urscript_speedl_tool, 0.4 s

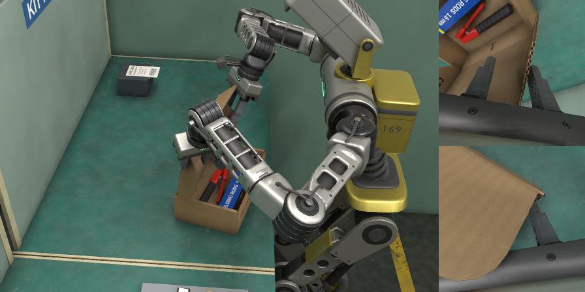R 55 822 1234, -36 92 -17, -39 1 92, 45. L -39 819 1011, -14 91 38, -92 2 -38, 44. Base. Camera 1028, 2 60 80, 100 -3 0

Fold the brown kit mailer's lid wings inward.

speedl(in_tool([-0.112, 0.156, -0.053, 0.58, 0.04, -1.14]), a=5) # right
rq_move(134) # right
speedl(in_tool([0.109, 0.163, -0.054, 0.57, -0.03, 1.15]), a=5) # left
rq_move(134) # left
set_base([0.000, 0.000, 0.000])
